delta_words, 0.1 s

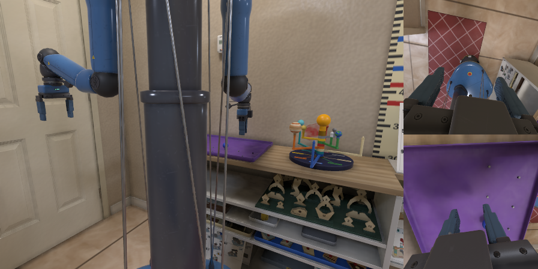R 217 236 1153, 1 100 0, -39 1 -92, 44. L -589 113 902, -3 100 2, 52 0 85, 94. Base. Camera 339, 0 21 98, 100 1 0

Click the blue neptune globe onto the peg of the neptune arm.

R left 58 down 21 away 3 tipaway 0 L right 0 B500500500
